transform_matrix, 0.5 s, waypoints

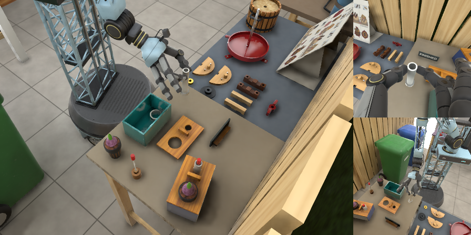R 587 -334 168, 86 -2 -51, -1 -100 3, 18, tips 0 -22 175, 30 110 168, 0 19 177, -30 110 168. Camera 776 -1031 901, -17 55 -82, 95 32 2
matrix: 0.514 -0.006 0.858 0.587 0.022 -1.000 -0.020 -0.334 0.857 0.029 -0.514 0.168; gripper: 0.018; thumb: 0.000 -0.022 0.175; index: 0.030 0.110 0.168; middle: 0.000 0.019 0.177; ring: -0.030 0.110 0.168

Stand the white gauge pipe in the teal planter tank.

matrix: 0.506 -0.240 0.829 0.525 -0.101 -0.970 -0.219 -0.419 0.857 0.027 -0.515 0.229; gripper: 0.003; thumb: 0.000 -0.009 0.171; index: 0.030 0.097 0.175; middle: 0.000 -0.002 0.169; ring: -0.030 0.097 0.175
